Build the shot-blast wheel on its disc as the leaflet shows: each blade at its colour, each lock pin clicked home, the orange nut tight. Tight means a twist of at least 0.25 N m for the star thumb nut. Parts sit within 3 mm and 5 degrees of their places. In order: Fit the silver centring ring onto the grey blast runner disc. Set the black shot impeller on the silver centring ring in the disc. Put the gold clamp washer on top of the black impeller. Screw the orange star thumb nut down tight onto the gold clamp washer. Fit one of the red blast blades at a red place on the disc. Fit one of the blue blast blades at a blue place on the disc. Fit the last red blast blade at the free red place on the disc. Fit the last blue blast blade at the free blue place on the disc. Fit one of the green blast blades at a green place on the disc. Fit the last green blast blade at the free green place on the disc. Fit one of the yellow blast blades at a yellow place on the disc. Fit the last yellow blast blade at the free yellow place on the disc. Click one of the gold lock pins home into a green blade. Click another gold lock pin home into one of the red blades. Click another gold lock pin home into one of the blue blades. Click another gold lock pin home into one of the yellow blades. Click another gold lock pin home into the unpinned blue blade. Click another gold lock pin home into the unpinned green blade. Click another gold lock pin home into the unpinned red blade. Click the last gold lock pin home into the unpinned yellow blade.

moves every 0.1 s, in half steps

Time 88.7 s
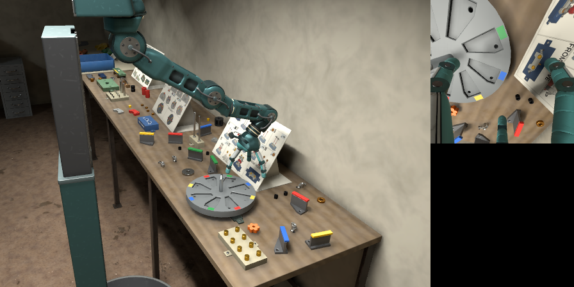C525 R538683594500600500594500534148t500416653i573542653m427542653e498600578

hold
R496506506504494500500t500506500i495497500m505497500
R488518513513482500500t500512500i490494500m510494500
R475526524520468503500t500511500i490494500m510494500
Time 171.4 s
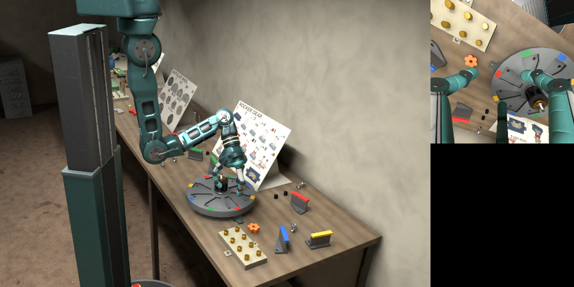C525 R521674543502600501457500590073t500448653i536521653m464521653e452636538

R529516481498516501500t500512500i495497500m505497500
R528516479500516500500t500512500i496498500m503498500
R528516479500516500500i499499500
R527514481498514501500t500505498i490494497m510494497
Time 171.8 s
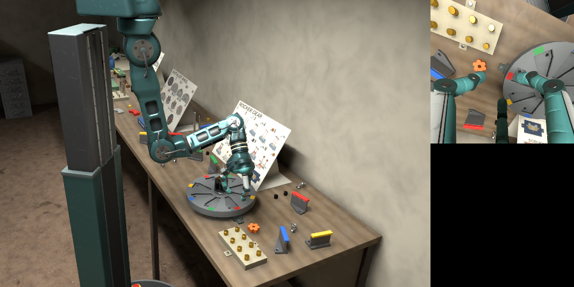C525 R527678539501600501468500595056t500462653i530518653m470518653e459636539

R527514481498514501500t500502500i499500500m501500500
R525514482500514500500t500504500i497498499m503498499
R525512482500514500500t500502501i504502501m496502501
R523510483500512500500
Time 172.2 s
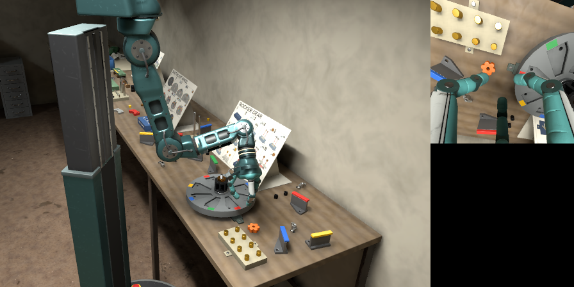C525 R533681535501600500479500598047t500466652i527515652m473515652e465634540

R520510484500510500500
R518510487500510500500
R517510487500508500500
R515508488500508500500
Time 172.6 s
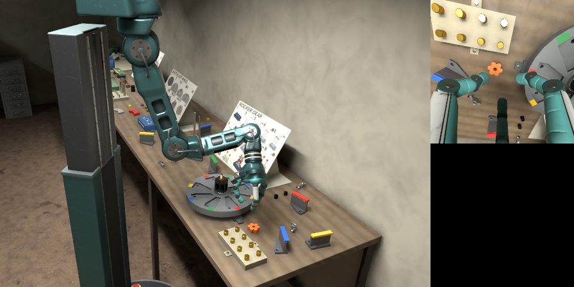C525 R537683532500600500485500599051t500466653i529517652m471517652e470633540

R512506491500508500500
R510504492500506500500
R510504492500504500500
R508504493498504501500
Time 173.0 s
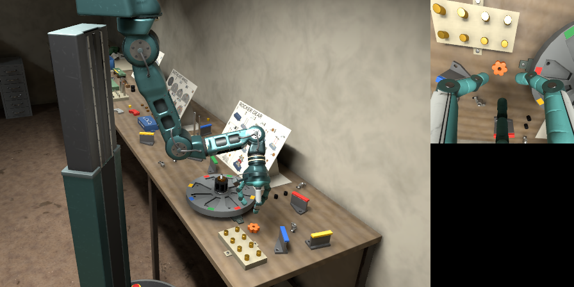C525 R540685530500600501490500600051t500466653i529517652m471517652e473632539

hold
hold
hold
R500510500502512499500
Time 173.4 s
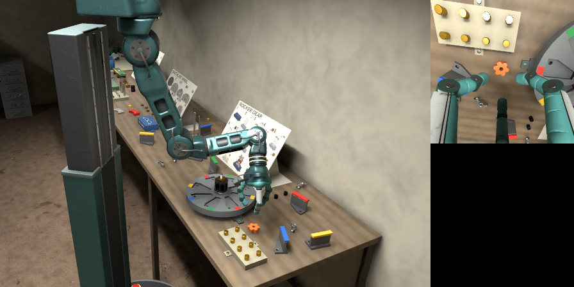C525 R540685529500600500492500600051t500466653i529517652m471517652e474632540

R502526499502522499500
R504546499500526500500
R504560499500524500500
R502562499500514500500
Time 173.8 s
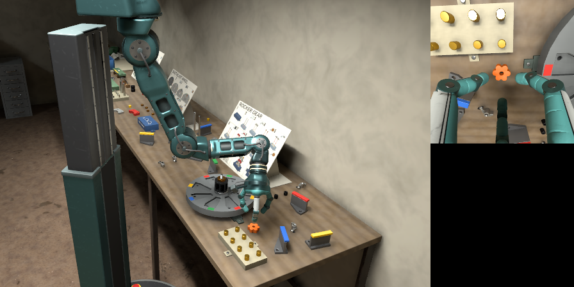C525 R541694529500600500510500600051t500466653i529517652m471517652e477631540

R500556500
R500550500
R500542500
R500532500
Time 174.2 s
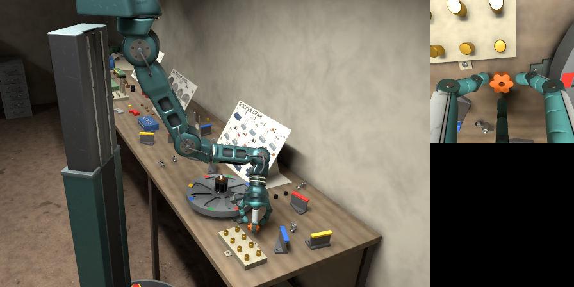C525 R541705529500600500511500599051t500466653i529517652m471517652e480629540

R500522500
R500510500
R500502500500502500500
R500500500
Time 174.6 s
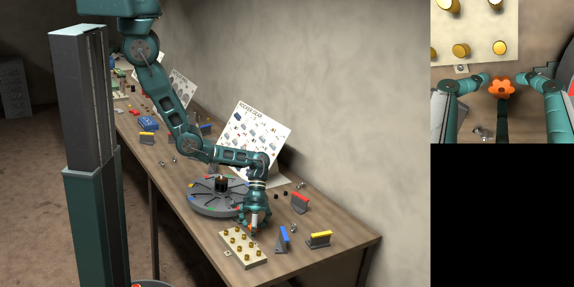C525 R541709529500600500512500599051t500466653i529517652m471517652e481629540

hold
Rt500503500i498499500m502499500
Rt500509500i493496500m507496500
Rt500512500i490494500m510494500
Rt500511500i490494500m510494500
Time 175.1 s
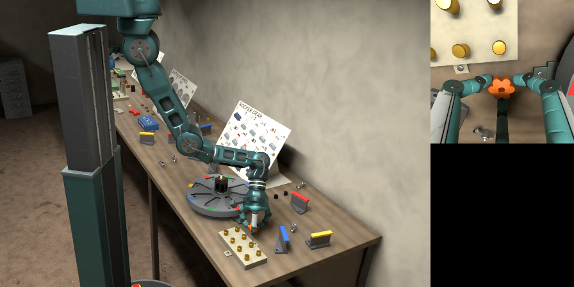C525 R541709529500600500512500599041t500472653i525515653m475515652e481629540

Rt500507498i492495497m508495497
Rt500514493i482489490m518489490
R500498500t500523488i472484482m528484482
R501482497500498500500t500523488i472484482m528484482
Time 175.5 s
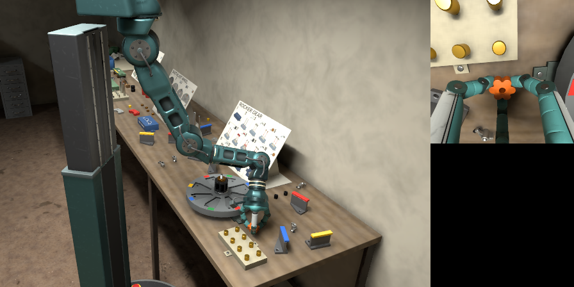C525 R541709529500600500512500599030t500477652i520512652m480512652e481629540

R501462497t500523488
R499438498
R497420503500496500500
R487410522500480500500
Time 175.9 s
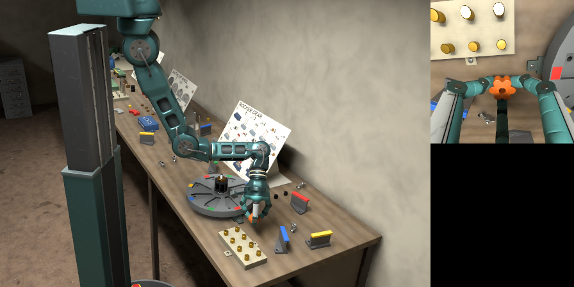C525 R541696529501600500510500599029t500478652i520512652m480512651e477631540

R476410543501462502500
R467426559501448502500
R462446570501438502500
R458460571501434502500
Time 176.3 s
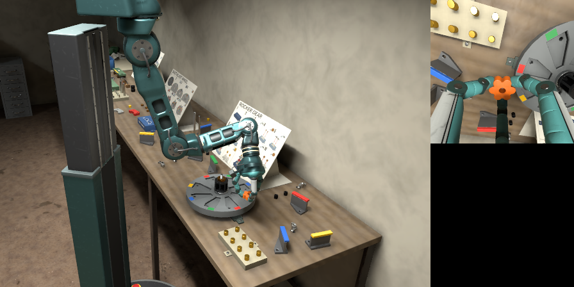C525 R534680541500600500474500597029t500478652i520511652m480512651e467634542

R460466570501434502500
R460468570501436502500
R459470569503436501500
R459472567503436501500
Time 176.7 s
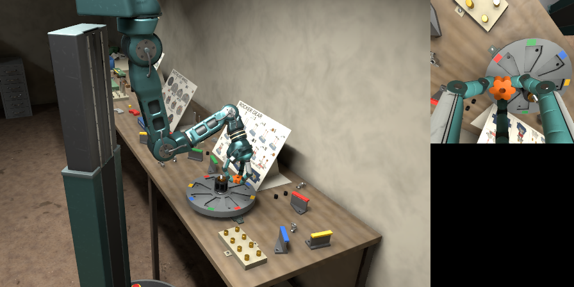C525 R525672556499600500431499572029t500478652i520511652m480512651e457636542

R457474567502436499500
R457478567502436499500
R458484565502438499500
R465500554502446499500
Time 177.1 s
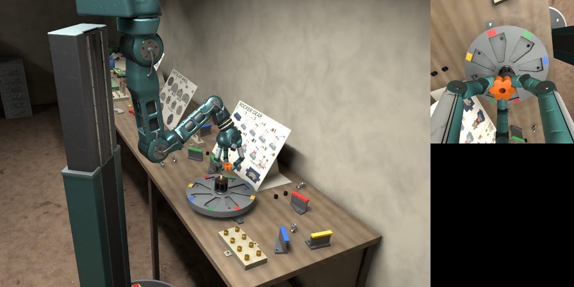C525 R515667571500600500405500531029t500478652i520511652m480512651e451637540

R473516542502458499500
R484532525502476499500
R495540508
R500528500
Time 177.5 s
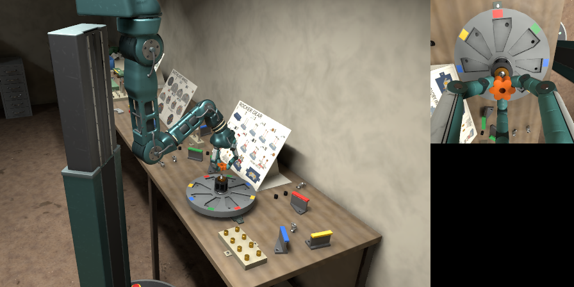C525 R511673577500600500401500511029t500478652i520511652m480512651e447637537

hold
hold
R499500498
R499502498
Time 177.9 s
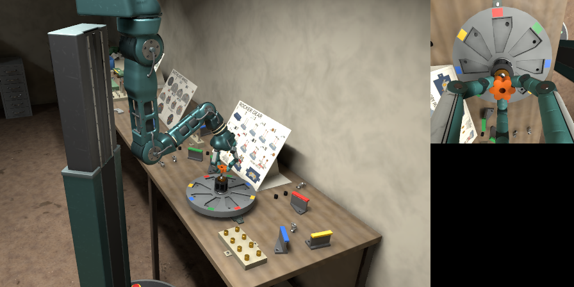C525 R511675576500600500401500512029t500478652i520511652m480512651e446637537

R500510500
R500518500500502500500
R500520500
R500516500
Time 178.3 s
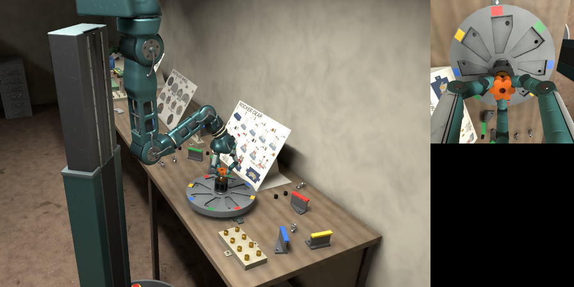C525 R511678576500600500401500512029t500478652i520511652m480512651e446637536

R500512500498504501500
R500510500500510500500
R500506500500522500500
R499502498500536500500
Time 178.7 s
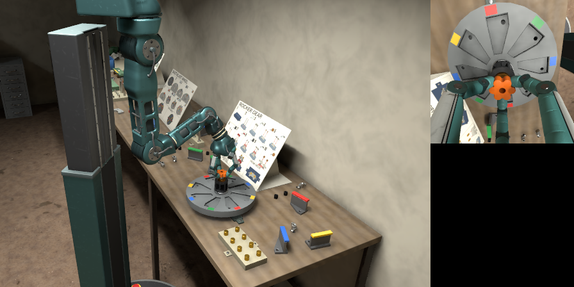C525 R511680577500600500403500525029t500478652i520511652m480512651e446637537

R499500498500548500500
R499500498500556500500
R499500498501552502500
R499500498501544502500
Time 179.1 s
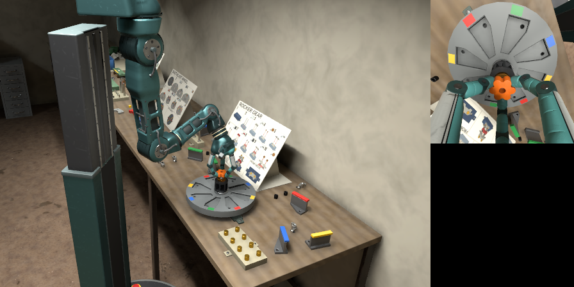C525 R511680577500600501420500559029t500478652i520511652m480512651e451636541

R499500498498534501500
R499500498498524501500
R499500498500512500500
hold
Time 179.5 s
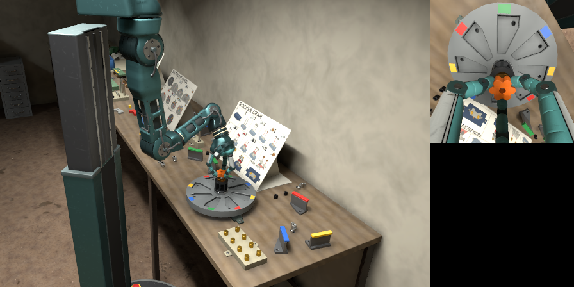C525 R511680577500600500430500571029t500478652i520511652m480512651e453636543

hold
R496498501t500517492i479487488m521487488
R494498502t500506498i492495497m508495497
R493498505501498502500t500499500i501500500m499500500
R489498506
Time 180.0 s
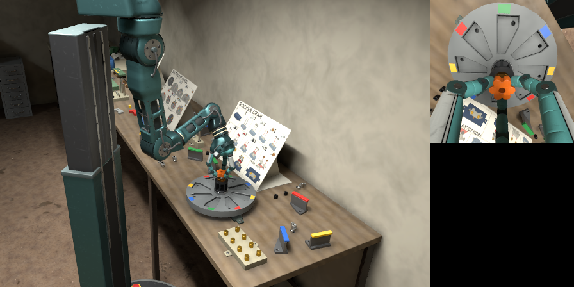C525 R511680577500600500430500571031t500476652i521512652m479512652e453636544

R488498509t500499500i501501500m499501500
R488498509t500500499i502501500m499501500
R490498508t500498499i505503500m495503500
R488500507t500494498i509505500m491505500
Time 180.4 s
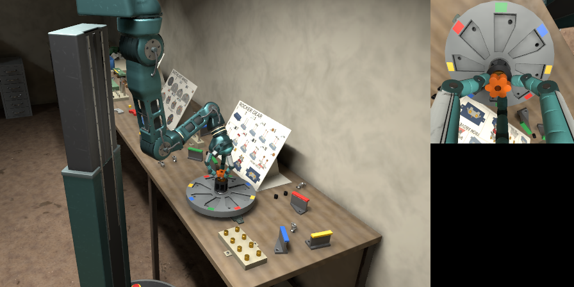C525 R510679578500600500430500571040t500468653i523513652m477513652e453636544

R476500498501496502500t500495498
R468500484t500497498i506503500
R490498461500496500500
R521498447500494500500
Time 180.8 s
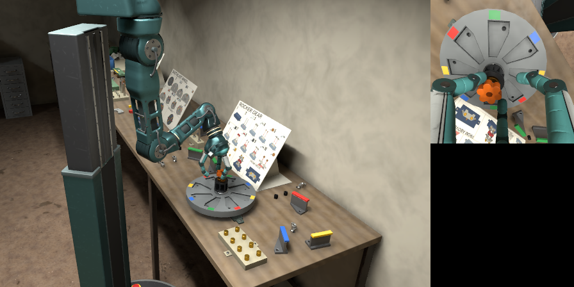C525 R506679574500600500428500569056t500462651i531518652m469518652e449637540

R550500468500494500500t500501501
R570502499t500502501
R558502534497498499500m512493498
R525500561500494500500m508495499
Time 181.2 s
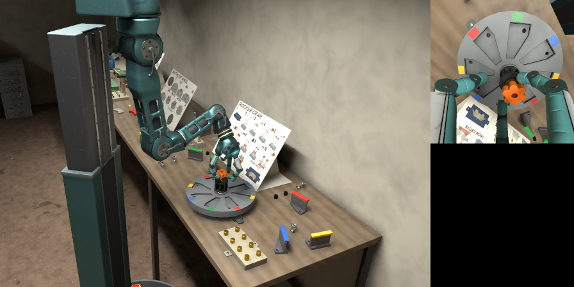C525 R517680574499600500425500567057t500464652i532518652m468519652e455636544

R478498560m502499500
R448498549503496497500i493496499m499501500
R437500509501496497500i492495499
R444500465500496500500i497498500
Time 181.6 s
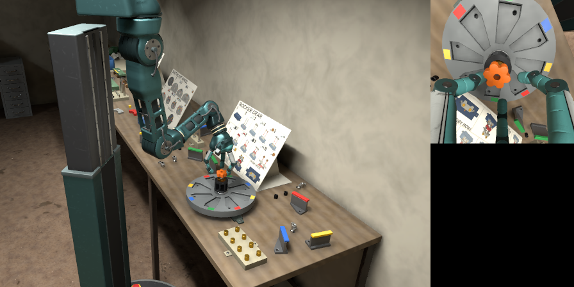C525 R510679583500600500423500564057t500462653i533519652m470518652e453636544

R472502436499496503500i499500500
R506502430501496502500t500511499
R544500458501496502500t500505499
R567500492498496501500t500501500m504498500
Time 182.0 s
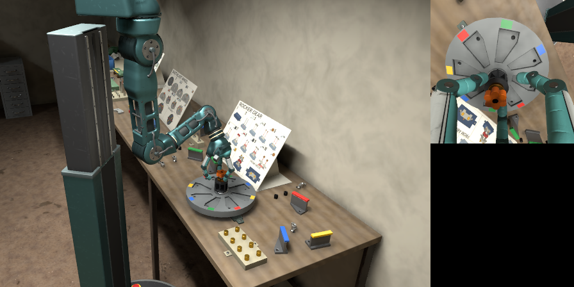C525 R509679571499600501420499560062t500465652i531518652m459524653e448637539

R564502527497496499500t500499500m511494499
R537502554m511494498
R493500560500496500500t500499500m504498499
R454498554504494499500m500500501
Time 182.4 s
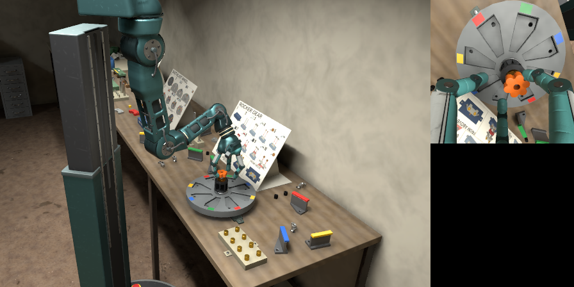C525 R517680577498600499419499558060t500464652i539523653m470517652e455636546

R435498520501496497500i490495499m498501501
R437500479499496498500
R466502444501496502500i499499500
R497502429501496504500t500510499
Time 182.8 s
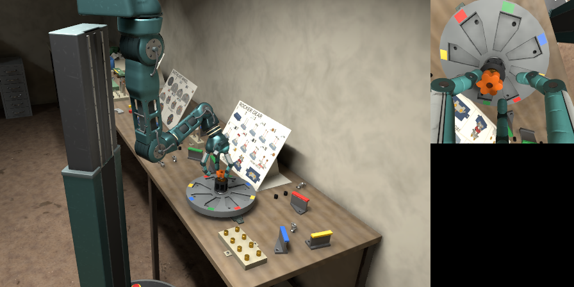C525 R506679579501600499416501554061t500455654i530518652m469518653e448637538

R535500446501496502500t500509499
R561500481500496500500t500502500
R566500522497498499500t500499500m508495498
R547502551497498499500m512493498
